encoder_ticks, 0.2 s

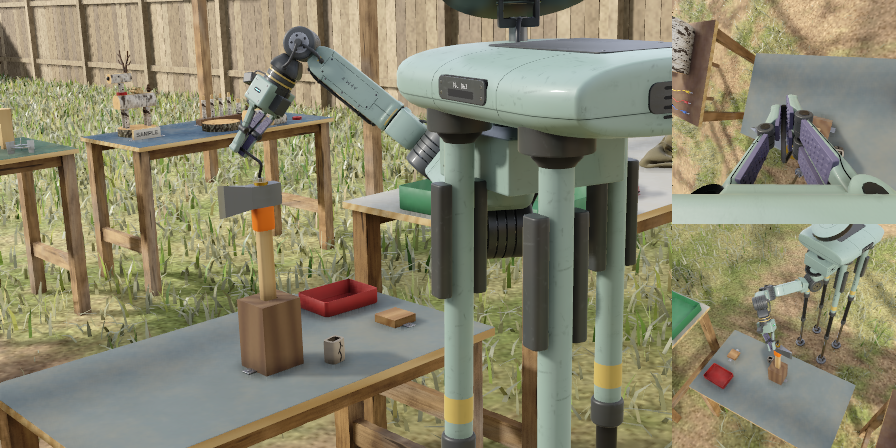R joints 18 96 -50 69 -88 95 28, 828 245 474, 19 55 -82, 49 -77 -41, 5. Torso joints 617. Base. Camera -1097 818 784, 90 -37 -24, -39 -92 -4
2253,3136,1475,2839,1050,3133,2372,5,617,0,0,2048

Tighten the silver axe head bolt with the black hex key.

2258,3133,1475,2849,1051,3133,2377,0,617,0,0,2048
